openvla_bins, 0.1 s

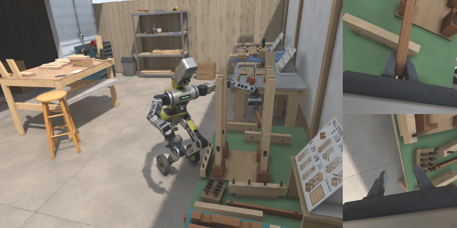R 55 252 1592, 47 82 33, 85 -31 -42, 59. L 730 -17 2115, -2 95 -31, -99 2 13, 19. Base. Camera 1107, -7 -91 -40

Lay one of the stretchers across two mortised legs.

128 128 128 128 128 128 137 128 129 127 128 128 128 0 128 128 128
